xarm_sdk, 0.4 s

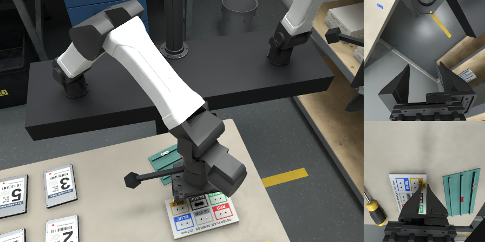R 417 -93 31, 1 0 -100, -100 4 -1, 13. L 340 320 198, 2 1 -100, -78 62 -1, 75. Camera 713 -149 726, -58 13 -80, 22 98 1
right.set_servo_cartesian([416.8, -92.8, 30.6, -179.2, -0.1, -92.4])
right.set_gripper_position(147)
left.set_servo_cartesian([340.4, 319.7, 197.7, -179.4, 1.4, -128.5])
left.set_gripper_position(850)

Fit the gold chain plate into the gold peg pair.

right.set_servo_cartesian([419.4, -90.3, 25.1, -179.5, -0.3, -92.3])
left.set_servo_cartesian([340.3, 319.6, 197.7, -179.4, 1.4, -128.5])
